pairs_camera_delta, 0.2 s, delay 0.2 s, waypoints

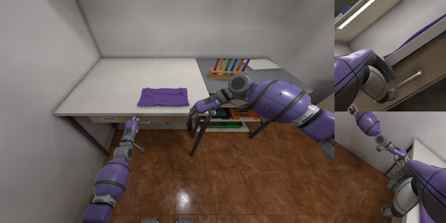R 161 42 543, 0 66 75, -100 0 0, 40, tips 15 19 124, 21 75 125, 4 74 125, -12 75 122. L -190 80 711, 0 -8 100, 0 100 8, 23, tips 14 -28 124, 24 -66 125, 6 -66 125, -10 -40 66. Base. Head 0 49. Camera 1329, 0 -66 -75

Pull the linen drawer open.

R: position x=+0 y=+0 z=+0 grip=+1 thumb thumb_x=+0 thumb_y=+0 thumb_z=+0 index index_x=+0 index_y=+0 index_z=+0 middle middle_x=+0 middle_y=+1 middle_z=-1 ring ring_x=-1 ring_y=+0 ring_z=+0 | L: position x=+0 y=-1 z=+11 rotation rx=+0.2 ry=+0.0 rz=+0.1 grip=-1 thumb thumb_x=+0 thumb_y=+0 thumb_z=+0 index index_x=+0 index_y=-1 index_z=+0 middle middle_x=+0 middle_y=+1 middle_z=+0 ring ring_x=+0 ring_y=+0 ring_z=+0 | base forward=+0 left=+0 turn_left=+0.0 | head pan=+0.7 tilt=+0.0
